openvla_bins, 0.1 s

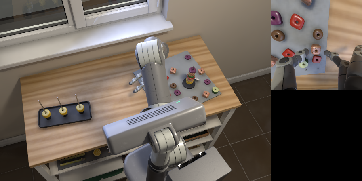R 97 -46 1659, -9 58 81, -92 27 -30, 50, tips 0 -38 176, 30 122 159, 0 36 178, -30 125 157. Base. Camera 2266, 0 -54 -84

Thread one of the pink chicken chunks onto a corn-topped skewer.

128 131 132 128 128 128 69 128 128 128 128 128 128 128 128 128 128 128 128 128 128 128
